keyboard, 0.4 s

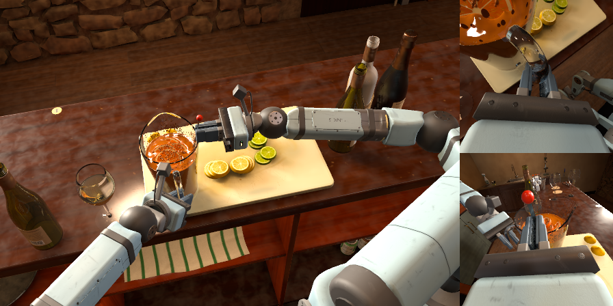R -87 746 671, -98 -3 -19, -19 -4 98, 4. L -134 860 561, 41 57 71, 86 2 -51, 16. Camera 1984, -2 77 63, 100 3 0

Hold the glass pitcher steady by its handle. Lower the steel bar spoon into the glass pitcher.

R> x4 L> x16
